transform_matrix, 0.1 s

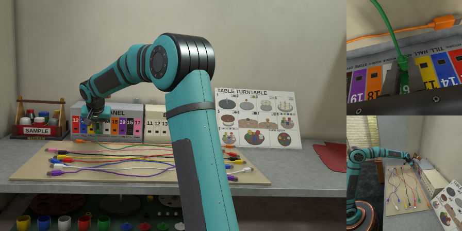R 906 230 65, 57 -9 -81, 16 99 0, 14. Camera -344 260 381, 94 -27 -19, -26 -96 6
matrix: -0.804 0.163 0.572 0.906 0.134 0.987 -0.094 0.230 -0.580 0.001 -0.815 0.065; gripper: 0.014

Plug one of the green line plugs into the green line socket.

matrix: -0.804 0.163 0.572 0.914 0.134 0.987 -0.094 0.229 -0.580 0.001 -0.815 0.065; gripper: 0.000
